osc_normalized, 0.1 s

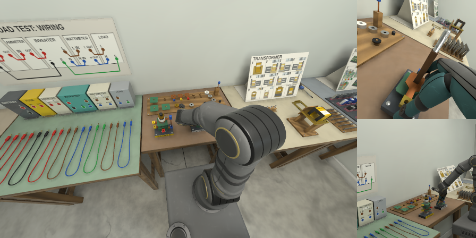R 406 -37 48, 39 0 -92, -2 -100 0, 57, tips 13 -8 104, 13 87 105, 5 36 62. Base. Head -10 52. Camera 13 146 613, 61 -11 -79, -17 -99 0

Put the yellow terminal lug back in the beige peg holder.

[0.000, 0.000, 0.000, 0.000, 0.000, 0.000, -0.39, -0.004, 0.015, 0.001, 0.000, -0.012, 0.002, 0.000, 0.000, 0.000, 0.000, 0.000, 0.000, 0.000, 0.000]
